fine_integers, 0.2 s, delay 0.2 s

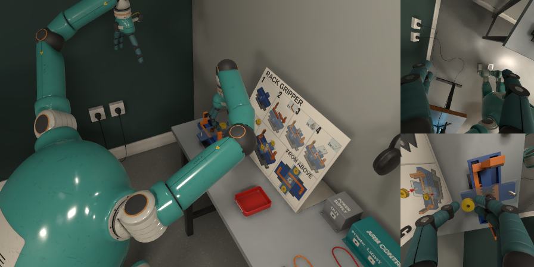R 605 -44 89, -1 0 -100, -87 49 1, 27, tips 0 -23 146, 12 21 146, -12 21 147. L 491 360 271, 0 0 -100, 0 -100 0, 126, tips 0 75 145, 12 -74 147, -12 -74 147. Base. Camera -137 -699 946, 51 53 -68, 72 -69 0
60540,-4357,8935,15819,-27082,-137,2686,0,-2282,14589,1152,2110,14648,-1151,2119,14653,49090,35989,27050,31396,4,42,12610,0,7514,14544,1151,-7408,14653,-1152,-7407,14654,0,0,0

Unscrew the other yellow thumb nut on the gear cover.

60483,-4487,8923,2579,-31243,-110,2690,0,-2249,14586,1151,2097,14647,-1151,2049,14648,49097,35974,27042,31400,2,40,12610,0,7514,14545,1152,-7407,14654,-1151,-7407,14654,-26,-12,0
